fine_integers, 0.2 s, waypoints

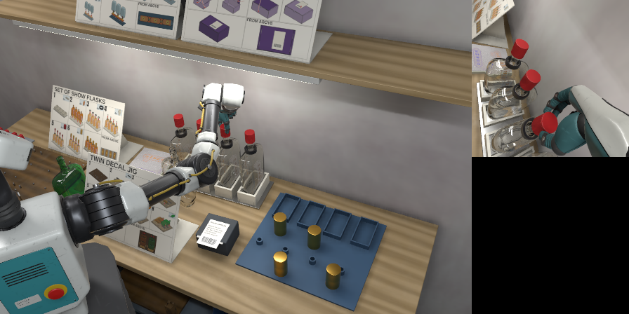R 503 -653 308, 0 0 -100, 100 -7 0, 28, tips 14 25 124, 25 68 125, 6 68 125, -10 40 59, -21 40 53. Base. Camera -814 -246 1328, 72 -24 -65, -38 -92 -8
50296,-65294,30771,22974,21422,-47,2773,1448,2513,12388,2452,6801,12515,580,6771,12459,-973,4015,5908,-2122,4004,5342,0,0,0

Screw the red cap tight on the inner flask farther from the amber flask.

50274,-65303,30566,26209,17348,-44,1290,1848,5113,11488,2153,5402,12114,580,5571,11959,-975,4114,5704,-2122,4104,5142,-3,-10,0
